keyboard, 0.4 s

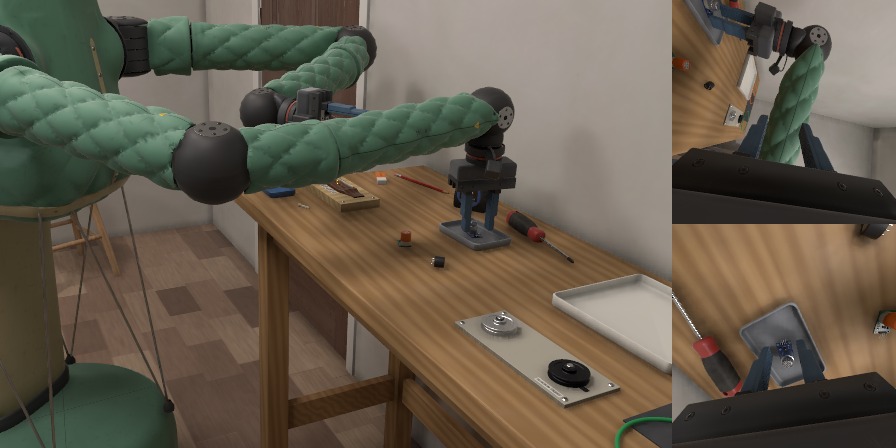R 273 456 1237, 2 100 4, -98 2 -22, 35. L 50 281 1215, 86 1 -52, 2 -100 1, 44. Camera 1288, 1 35 94, 100 -3 0

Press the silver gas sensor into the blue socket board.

R> r60 z4
